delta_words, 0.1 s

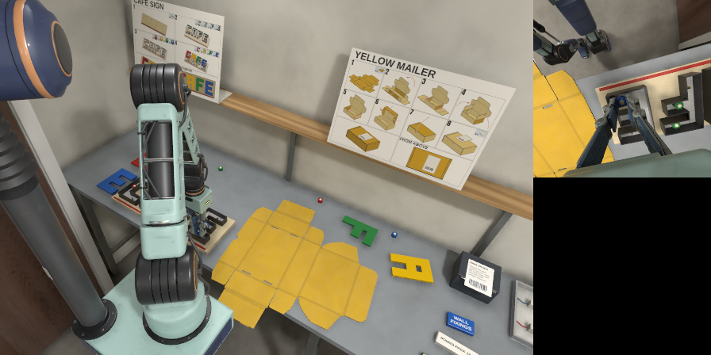R -185 909 754, 0 100 -1, -86 1 51, 19. Base. Camera 1760, 3 66 75, 100 -5 0

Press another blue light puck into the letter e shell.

R down 5 tipaway 0 close 10 B500500500
